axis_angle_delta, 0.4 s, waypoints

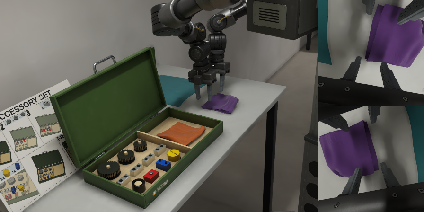R 472 -33 50, -10 16 -98, 97 25 -6, 46. L 445 69 50, -6 -2 -100, -96 -29 6, 46. Base. Camera -640 1110 795, 72 -53 -46, -62 -78 -9

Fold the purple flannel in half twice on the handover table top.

right position: 0.0 0.0 0.0; rotation: -0.83 -0.44 -0.33 0.1
left position: 0.2 0.0 0.0; rotation: -0.01 -0.71 0.70 0.4
